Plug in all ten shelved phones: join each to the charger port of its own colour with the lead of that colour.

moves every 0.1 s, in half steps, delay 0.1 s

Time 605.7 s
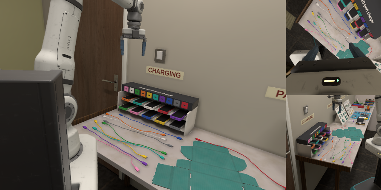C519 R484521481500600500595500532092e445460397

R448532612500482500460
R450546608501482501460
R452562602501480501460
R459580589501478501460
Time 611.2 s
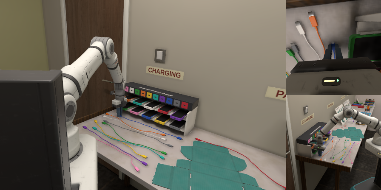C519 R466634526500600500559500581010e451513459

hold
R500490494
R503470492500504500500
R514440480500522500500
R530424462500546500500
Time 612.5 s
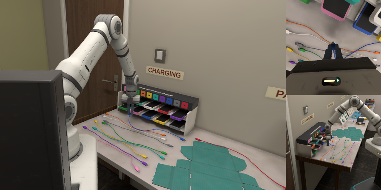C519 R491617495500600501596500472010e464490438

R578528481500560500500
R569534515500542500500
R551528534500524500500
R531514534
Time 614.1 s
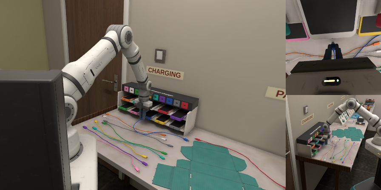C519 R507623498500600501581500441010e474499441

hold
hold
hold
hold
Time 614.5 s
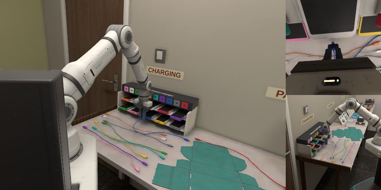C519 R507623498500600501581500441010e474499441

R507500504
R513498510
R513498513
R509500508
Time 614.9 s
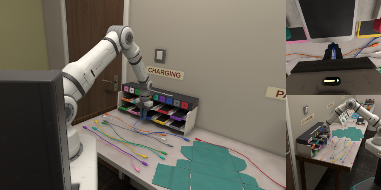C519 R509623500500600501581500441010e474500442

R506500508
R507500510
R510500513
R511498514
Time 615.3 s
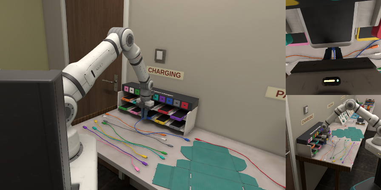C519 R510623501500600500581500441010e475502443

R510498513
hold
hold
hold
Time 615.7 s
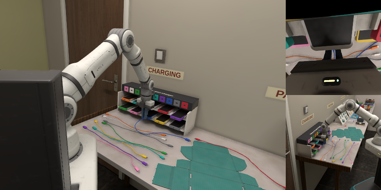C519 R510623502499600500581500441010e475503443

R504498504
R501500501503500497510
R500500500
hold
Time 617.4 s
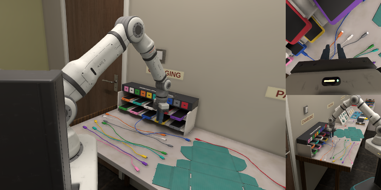C519 R537614469500600500519500402023e490492422

R601504415499582499500
R603512419500576500500
R602526435500562500500
R592538456500546500500
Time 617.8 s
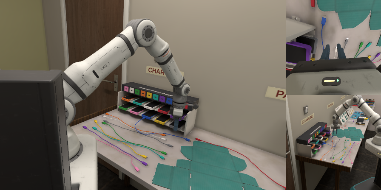C519 R559616452500600500463500407023e501498413

R564544481499528499500
R534540497
R511524503
hold
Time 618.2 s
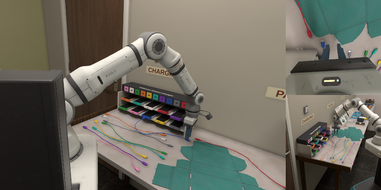C519 R570624448500600500447500415023e508507413

hold
R500498500500500500500
hold
R500500503501500499496
R503502514510502493500
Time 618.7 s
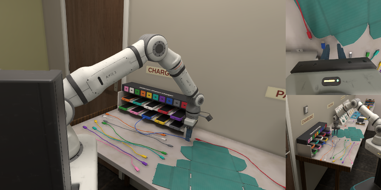C519 R570624448500600500447500415023e508507413

R509504528518506487500
R510508538523510486500
R511510542521512487500
R509516534514510491500
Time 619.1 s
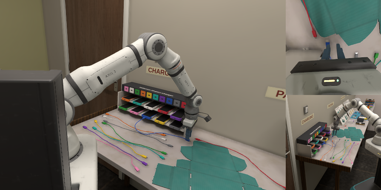C519 R572626454509599512444515419019e507506413

R506520520
R504520510501502499500
R503514506
R500512503
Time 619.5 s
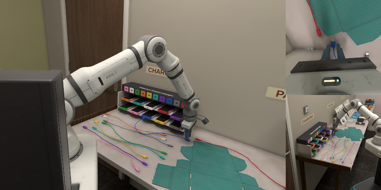C519 R574629458512598516441520422019e508509415

R500512500
R501512501
R501512501
R501508501
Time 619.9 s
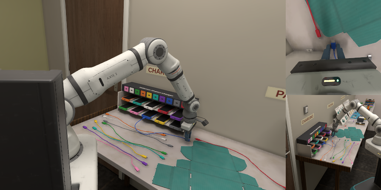C519 R574632459512598516441520422019e509511416

hold
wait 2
R500500500500500500494
hold
hold
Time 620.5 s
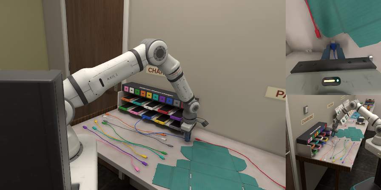C519 R574633459512598516441520422019e509511416

hold
R494502494496500504500
R487504484487500510500
R483506475480500514500
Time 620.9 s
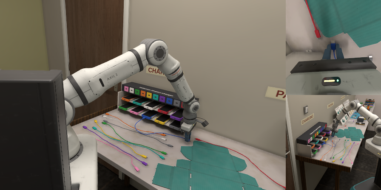C519 R573633458510599514441517421015e509511416

R479506470476500516500
R483508475480500514500
R490510487
R497510494
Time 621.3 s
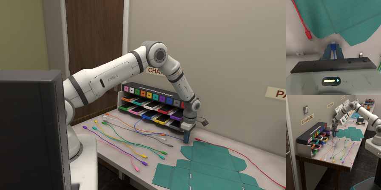C519 R570633453501600500440501420015e510514417

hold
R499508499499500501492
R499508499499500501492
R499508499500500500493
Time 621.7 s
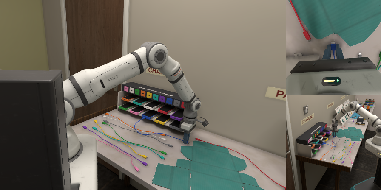C519 R570634453500600500440500420014e510514417

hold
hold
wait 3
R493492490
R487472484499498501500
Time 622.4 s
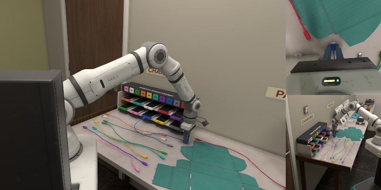C519 R569633453500600500440500420014e510513417

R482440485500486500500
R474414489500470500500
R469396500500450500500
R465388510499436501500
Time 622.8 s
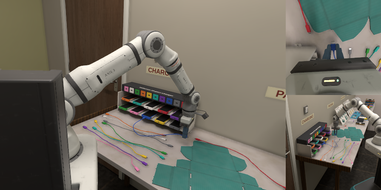C519 R564617451501600500458501409014e503500413

R459392524499426501500
R455400537500420500500
R446412548500418500500
R441424557499418501500
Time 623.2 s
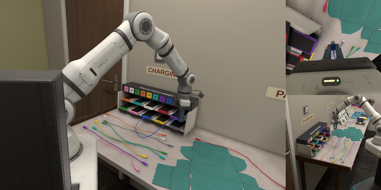C519 R555596458501600500513500401014e491487412

R434440570499420501500
R432454579500422500500
R440474589501428501500
R455490594501438501500
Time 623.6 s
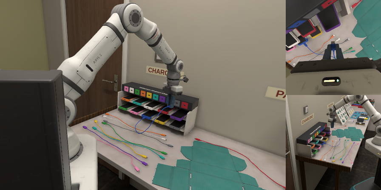C519 R541586473501600500564500423014e482483418

R485512592501454501500
R512524582500468500500
R524522561500484500500
R523512540
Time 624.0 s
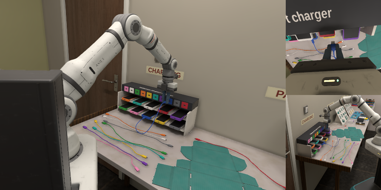C519 R541589490500600500581500441014e484493428

R513502518
hold
hold
hold
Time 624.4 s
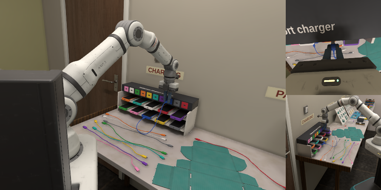C519 R543590493501600500581500441014e485495429

hold
hold
R500500500
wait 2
R504500504
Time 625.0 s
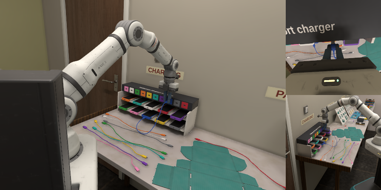C519 R543590493501600500581500441014e485495429

R510502507
R510502510
R509502508
R507500510
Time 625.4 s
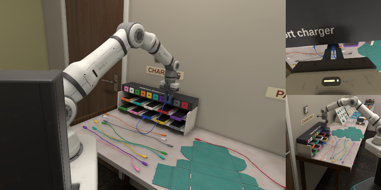C519 R545590494500600500581500441014e486497430

R510500513
R511500517
R513500518
R510502516
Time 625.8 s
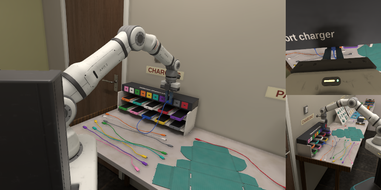C519 R546590496500600499581500441014e488500432

hold
R509502511
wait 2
R506500508
R501500501503500497510
R500500500
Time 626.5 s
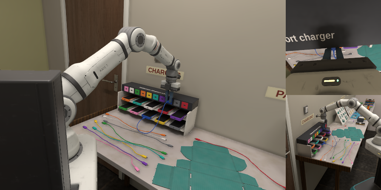C519 R546590496500600499581500441014e488500432

hold
hold
hold
hold
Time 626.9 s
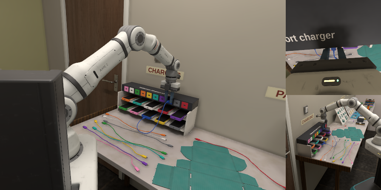C519 R546590496500600500581500441024e487499432

R501482496
R500462486501502499500
R500454458501514499500
R500462426500530500497
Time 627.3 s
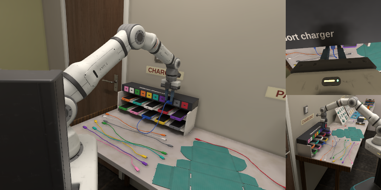C519 R546585494501600501580499440024e486494428

R502482395499550501500
R501504377499564501500
R501524371500574500500
R500538376500580500500
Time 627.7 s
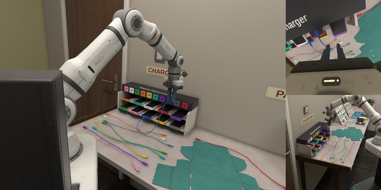C519 R546583472501600500552500414021e484483415

R498558385499584501500
R500576398499584501500
R500596418500580500500
R500610438500574500500
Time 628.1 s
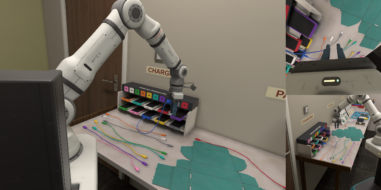C519 R546596449500600500494500400021e487481408

R498614459499562501500
R498608476499548501500
R500584489500528500500
R499558496
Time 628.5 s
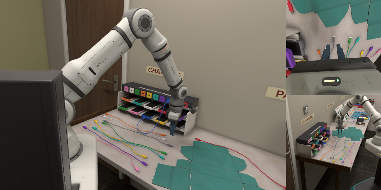C519 R546619441499600500455500411021e497491410

R500528500500502497500
hold
R500500500500500500500
hold
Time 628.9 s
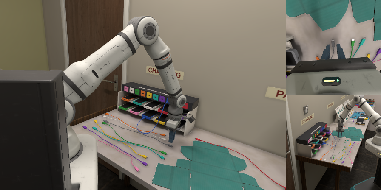C519 R546625441500600500453500412021e498493411

hold
R496506504
R492516509500502500500
R494528509
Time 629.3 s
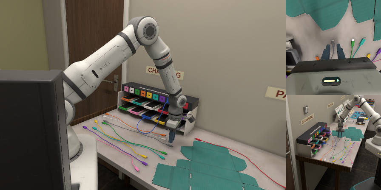C519 R546626442500600500453500412021e498494412

R499536504500502500500
R500532500
R499522499
R500512500
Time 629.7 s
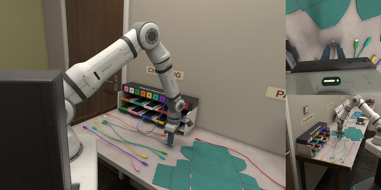C519 R545632442500600500451500413021e501498414

R500510500
hold
hold
R500502500500500500479
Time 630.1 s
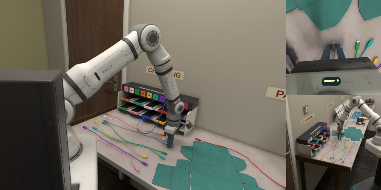C519 R545634442500600500451500413021e501499414

hold
hold
hold
hold
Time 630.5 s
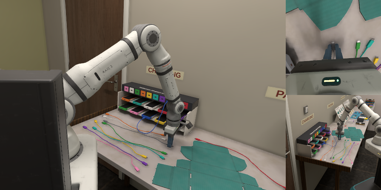C519 R545634443500600500451500413010e501499415

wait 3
R499482499
R499460499500498500500
R499428501500488500500
R500404503500476500500
